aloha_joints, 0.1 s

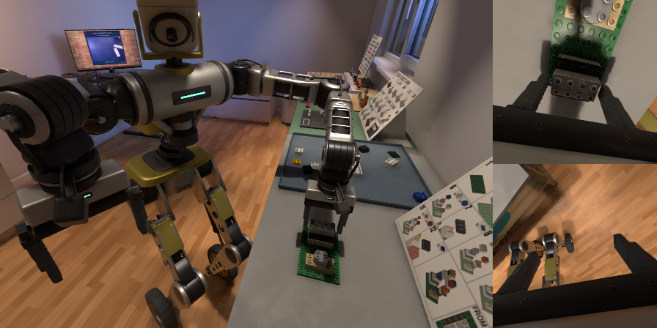R joints -11 116 17 123 114 -80 38, 331 -327 225, 0 0 -100, 0 -100 0, 110. L joints 85 31 -99 91 85 -79 0, 469 122 52, 0 0 -100, -87 -48 0, 75. Torso joints 331. Base. Camera 658 -357 520, -60 61 -51, 71 70 1
[1.488, 0.541, -1.730, 1.592, 1.491, -1.373, 0.001, 0.68, -0.187, 2.029, 0.297, 2.152, 1.997, -1.398, 0.655, 1.00, 0.331, 0.000, 0.000, 0.000]

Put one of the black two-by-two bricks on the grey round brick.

[1.526, 0.565, -1.703, 1.622, 1.521, -1.418, 0.000, 0.68, -0.187, 2.029, 0.297, 2.153, 1.997, -1.397, 0.656, 1.00, 0.331, 0.000, 0.000, 0.000]
